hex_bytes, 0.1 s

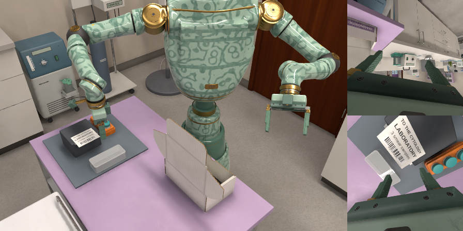R -285 800 919, -1 100 0, -34 -1 94, 72. L 374 707 805, -18 62 -76, 90 -21 -39, 110. Base. Camera 911, 0 62 78, 100 1 0

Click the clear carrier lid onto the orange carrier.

81F71D8178057FB6FA52C800800800800800800000800800800
